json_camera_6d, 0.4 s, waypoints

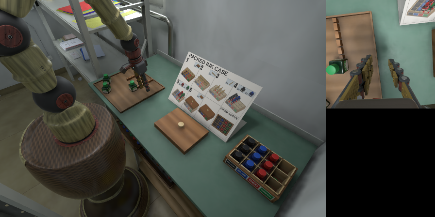R -103 -126 967, 16 62 77, 60 56 -58, 38. Base. Camera 715, -2 -70 -72
{"arm": {"position": [-0.103, -0.126, 0.967], "rotation": [0.786, -0.554, 0.275, 0.596, 0.560, -0.576], "gripper": 0.038}, "base": [0.000, 0.000, 0.000]}

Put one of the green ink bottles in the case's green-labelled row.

{"arm": {"position": [-0.199, -0.197, 1.038], "rotation": [0.779, -0.574, 0.252, 0.600, 0.566, -0.565], "gripper": 0.038}, "base": [0.000, 0.000, 0.000]}
